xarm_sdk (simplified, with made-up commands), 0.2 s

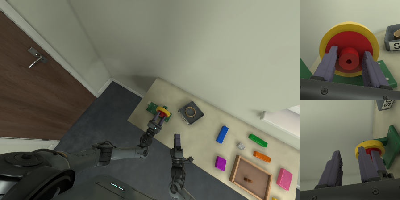R 335 -120 154, 95 32 0, 0 0 -100, 31. L 441 25 95, 99 -17 0, -14 -85 -51, 46. Base. Camera 213 22 932, 35 14 -93, 38 -92 0
right.set_servo_cartesian([334.7, -119.5, 154.2, -90.0, -0.2, -71.5])
right.set_gripper_position(281)
left.set_servo_cartesian([440.8, 25.2, 95.3, -89.9, -59.4, -99.7])
left.set_gripper_position(415)
base.move(0.0, 0.0, 0.0)

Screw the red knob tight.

right.set_servo_cartesian([334.6, -119.2, 154.4, -90.0, -0.2, -71.5])
left.set_servo_cartesian([435.3, 26.8, 95.2, -89.9, -59.4, -99.7])
base.move(-0.1, 0.3, 0.0)
